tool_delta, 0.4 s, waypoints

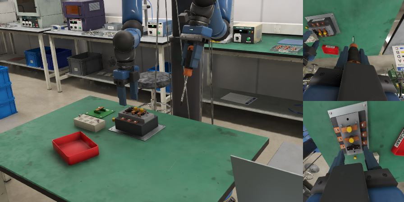R -111 443 1169, 0 100 0, -59 0 -80, 57. L 112 288 1069, -26 93 -26, 59 -6 -80, 31. Base. Camera 560, -2 36 93, 100 5 0

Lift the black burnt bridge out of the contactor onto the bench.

R500500532500500500500 L500500500500500500469 B500500500
